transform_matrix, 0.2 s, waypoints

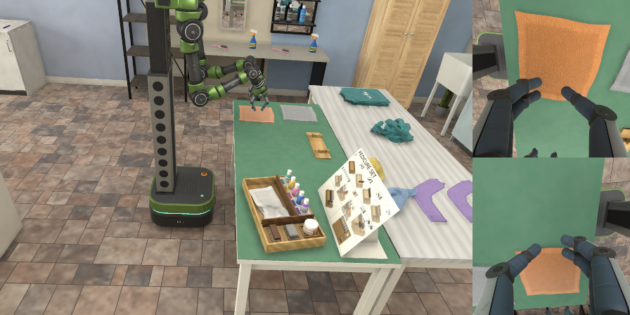R 498 -91 962, -2 0 -100, -100 0 2, 31, tips 0 -24 146, 12 23 146, -12 23 147. L 499 98 963, -2 0 -100, 100 0 -2, 30, tips 0 24 145, 12 -23 147, -12 -23 147. Base. Camera 249 -2013 1866, 6 83 -56, 100 -3 7
right matrix: 0.002 -1.000 -0.021 0.498 -1.000 -0.002 -0.001 -0.091 0.000 0.021 -1.000 0.962; gripper: 0.031; thumb: 0.000 -0.024 0.146; index: 0.012 0.023 0.146; middle: -0.012 0.023 0.147
left matrix: 0.002 1.000 -0.023 0.499 1.000 -0.002 0.001 0.098 0.001 -0.023 -1.000 0.963; gripper: 0.030; thumb: 0.000 0.024 0.145; index: 0.012 -0.023 0.147; middle: -0.012 -0.023 0.147
base: 0.000 0.000 0.000

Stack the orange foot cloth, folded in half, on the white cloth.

right matrix: 0.002 -1.000 -0.021 0.498 -1.000 -0.002 0.001 -0.091 -0.001 0.021 -1.000 0.962
left matrix: 0.002 1.000 -0.023 0.499 1.000 -0.002 0.003 0.098 0.003 -0.023 -1.000 0.963
base: 0.004 0.041 -0.008
